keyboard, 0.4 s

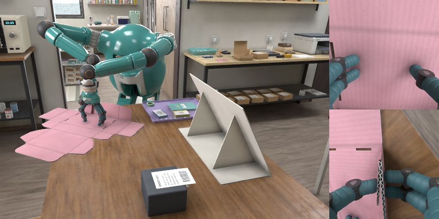R -390 506 1273, -11 95 -29, 37 31 88, 4, tips 0 -15 127, 12 6 129, -12 6 130. L -332 526 1133, 1 100 -2, -93 2 37, 72, tips 0 46 145, 12 -44 146, -12 -44 146. Base. Camera 545, 1 38 93, 100 -2 0

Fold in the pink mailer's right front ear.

R> a2 w6 q3 x4 L> d6 r18 w9 q3 x1 thumb 0 2 0 index 0 -1 0 middle 0 -1 0
